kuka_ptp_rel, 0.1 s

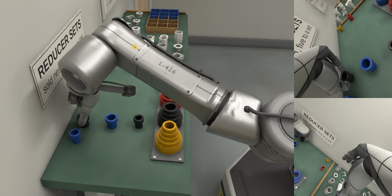R joints 106 51 -60 100 -99 97 -109, 558 -45 314, 0 0 -100, 100 0 0, 104, tips 9 -10 133, 25 112 135, 7 113 135, -11 113 131. L joints 60 42 -32 72 82 -75 -56, 800 246 33, 27 5 -96, -17 99 0, 12, tips 15 -31 134, 18 -72 135, 7 -48 71, -11 -45 62. Torso joints 651. Camera 631 741 469, 2 -79 -61, -100 -2 0

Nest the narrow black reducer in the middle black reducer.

L: PTP_REL {A1 0.38, A2 0.35, A3 0.23, A4 0.52, A5 0.19, A6 -0.59, A7 0.57}
L: GRIP(0.0)
L: SET_middle({middle_x 0.0, middle_y 0.0, middle_z -1.9})
